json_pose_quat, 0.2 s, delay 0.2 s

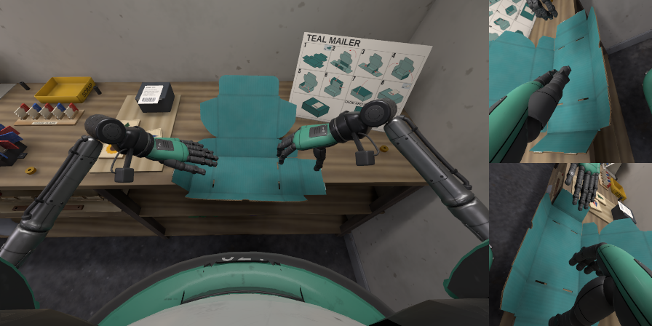R 382 -160 989, 0 1 -100, 29 96 1, 83, tips 15 -2 125, 21 96 125, 4 96 125, -12 97 122, -28 97 106. L 368 173 964, -2 8 -100, -35 93 8, 30, tips 55 -104 74, 26 -144 97, 4 -153 102, -18 -145 98, -40 -123 85. Base. Head -1 55. Camera 79 -1 1438, 57 -1 -82, -2 -100 0
{"right": {"position": [0.382, -0.160, 0.989], "rotation": [0.002, -0.145, -0.989, -0.004], "gripper": 0.083, "thumb": [0.015, -0.002, 0.125], "index": [0.021, 0.096, 0.125], "middle": [0.004, 0.096, 0.125], "ring": [-0.012, 0.097, 0.122], "little": [-0.028, 0.097, 0.106]}, "left": {"position": [0.368, 0.173, 0.964], "rotation": [0.004, 0.178, -0.983, -0.040], "gripper": 0.030, "thumb": [0.055, -0.104, 0.074], "index": [0.026, -0.144, 0.097], "middle": [0.004, -0.153, 0.102], "ring": [-0.018, -0.145, 0.098], "little": [-0.040, -0.123, 0.085]}, "base": [0.000, 0.000, 0.000], "head": [-0.020, 0.955]}

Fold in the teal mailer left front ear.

{"right": {"rotation": [0.002, -0.145, -0.989, -0.003], "index": [0.021, 0.097, 0.125], "middle": [0.003, 0.096, 0.125], "ring": [-0.013, 0.097, 0.122]}, "left": {"position": [0.314, 0.245, 0.956], "rotation": [-0.004, 0.283, -0.959, 0.027], "gripper": 0.029, "index": [0.026, -0.143, 0.097], "middle": [0.004, -0.153, 0.103], "ring": [-0.017, -0.145, 0.098]}}
